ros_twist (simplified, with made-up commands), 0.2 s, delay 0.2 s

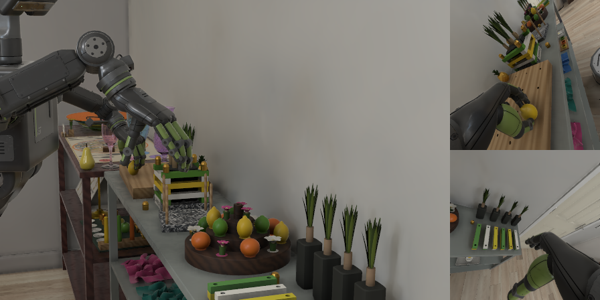R 431 -452 319, 0 0 -100, 98 -22 0, 96, tips 15 -12 123, 21 106 124, 4 106 125, -13 107 122, -28 104 102. L 216 628 71, 13 4 -99, -78 62 -8, 27, tips 16 -27 123, 24 -70 125, 6 -69 125, -10 -40 64, -21 -39 57. Base. Camera 584 -1655 580, -2 98 -19, 100 2 1

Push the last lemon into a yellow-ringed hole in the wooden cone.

right_twist: {linear: {x: 0.000, y: 0.000, z: 0.000}, angular: {x: 0.00, y: 0.00, z: 0.00}}
right_gripper: {position: 0.096}
right_thumb: {thumb_x: 0.000, thumb_y: 0.000, thumb_z: 0.000}
right_index: {index_x: 0.000, index_y: 0.000, index_z: 0.000}
right_middle: {middle_x: 0.000, middle_y: 0.000, middle_z: 0.000}
right_ring: {ring_x: 0.000, ring_y: 0.000, ring_z: 0.000}
right_little: {little_x: 0.000, little_y: 0.000, little_z: 0.000}
left_twist: {linear: {x: 0.002, y: 0.000, z: 0.032}, angular: {x: 0.00, y: 0.00, z: 0.00}}
left_gripper: {position: 0.012}
left_thumb: {thumb_x: -0.001, thumb_y: -0.004, thumb_z: 0.005}
left_index: {index_x: -0.001, index_y: 0.005, index_z: 0.000}
left_middle: {middle_x: 0.000, middle_y: 0.005, middle_z: 0.000}
left_ring: {ring_x: 0.000, ring_y: 0.000, ring_z: -0.007}
left_little: {little_x: -0.003, little_y: 0.002, little_z: -0.006}
cmd_vel: {linear: {x: 0.000, y: 0.000}, angular: {z: 0.00}}
